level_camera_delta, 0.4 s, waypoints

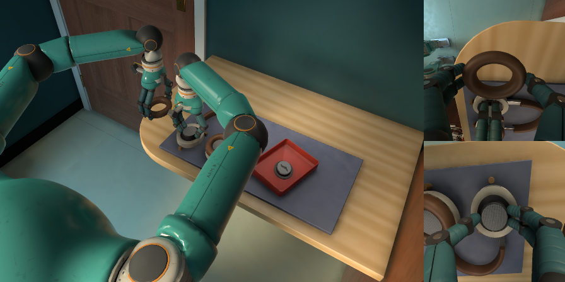R -52 761 771, -1 100 0, -83 0 56, 40, tips 0 -30 145, 12 27 146, -12 28 147. L -154 727 844, 1 100 0, 54 0 84, 87, tips 0 54 145, 12 -50 147, -12 -50 147. Base. Camera 816, 2 72 69, 100 -2 0

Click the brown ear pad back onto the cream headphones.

R514457488500500500530t500485500i500517500m500516500 L500500500500500500485t500463495i500530497m500529497 B500500500
